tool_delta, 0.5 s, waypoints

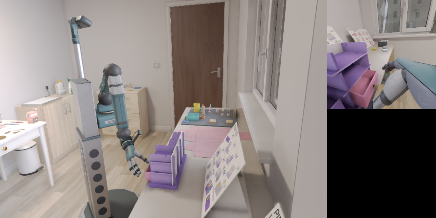R -135 604 1035, 67 70 -25, -28 -6 -96, 96, tips 15 -16 121, 21 109 122, 4 110 124. Base. Camera 669, -1 28 96, 100 5 0

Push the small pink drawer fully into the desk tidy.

R500500500500500500479t500514503i500478503m500477501 B500500500
